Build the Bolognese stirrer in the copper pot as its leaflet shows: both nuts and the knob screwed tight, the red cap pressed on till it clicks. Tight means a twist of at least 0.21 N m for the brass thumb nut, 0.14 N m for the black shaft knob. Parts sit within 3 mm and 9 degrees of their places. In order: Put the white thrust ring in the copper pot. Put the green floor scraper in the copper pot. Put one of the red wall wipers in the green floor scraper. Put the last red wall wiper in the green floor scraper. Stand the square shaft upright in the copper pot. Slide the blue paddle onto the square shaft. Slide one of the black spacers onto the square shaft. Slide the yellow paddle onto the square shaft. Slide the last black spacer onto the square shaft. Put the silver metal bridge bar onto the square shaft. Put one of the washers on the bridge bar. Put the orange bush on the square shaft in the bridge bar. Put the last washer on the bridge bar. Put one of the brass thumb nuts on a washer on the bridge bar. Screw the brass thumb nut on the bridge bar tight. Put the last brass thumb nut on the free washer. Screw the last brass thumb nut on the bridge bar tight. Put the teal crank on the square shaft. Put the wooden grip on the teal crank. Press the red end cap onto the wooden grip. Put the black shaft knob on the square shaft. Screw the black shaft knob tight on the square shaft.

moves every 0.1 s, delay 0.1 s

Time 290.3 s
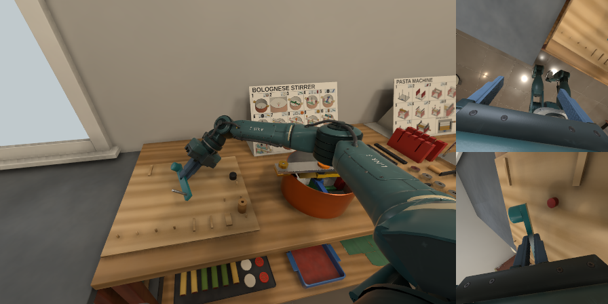C536 R459606355430567474563574523010e561557330 L415548262500600499592500540110e370520209 E476536

R471507496500528510500
R478506497500520508500
R485504497501513505500
R490504497501508503500e483470505
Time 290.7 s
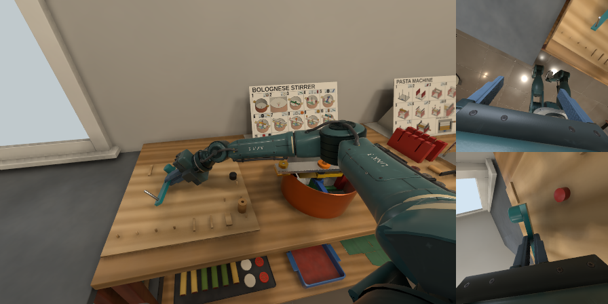C536 R447609353417556503556583497010e561555330 L415548262500600499592500540110e370520209 E476536

R488503492499505504500e469457505 Le500500499
R491505498500507503500e461453501
R494508505502508501500e463463499
R496507504502505501500e475482498
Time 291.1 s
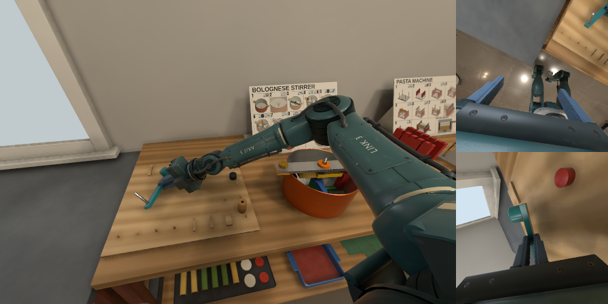C536 R442611351415552512551585491010e550540332 L415548262500600499592500540110e370519209 E476536

hold
hold
hold
hold
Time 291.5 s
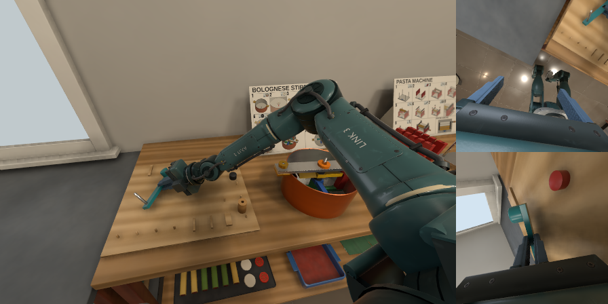C536 R442613352416551517550586490010e544536332 L415548262500600499592500540110e370519209 E476536

hold
R500503499
R500507499
R500508499
R500505500
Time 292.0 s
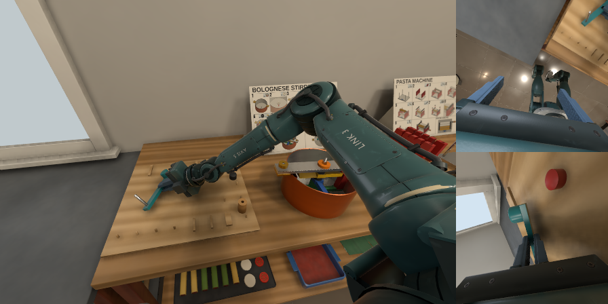C536 R442615352416551517550586490010e544537332 L415548262500600499592500540110e370519209 E476536

R500503501
R500503500e503508501
R501503500
R501503500500500499500
